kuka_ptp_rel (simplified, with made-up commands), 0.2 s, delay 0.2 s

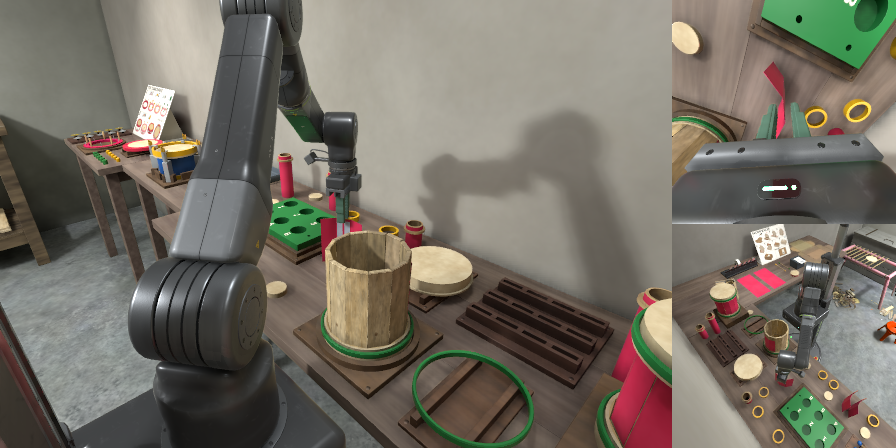R joints -38 49 73 0 58 99, 553 299 976, 0 0 -100, 88 47 0, 19. Torso joints 536. Base. Camera -60 -371 1401, 59 67 -44, 74 -67 -2

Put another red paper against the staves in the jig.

PTP_REL {A1 -0.01, A2 -0.03, A3 0.06, A4 -0.01, A5 0.01, A6 0.02}
GRIP(0.2)
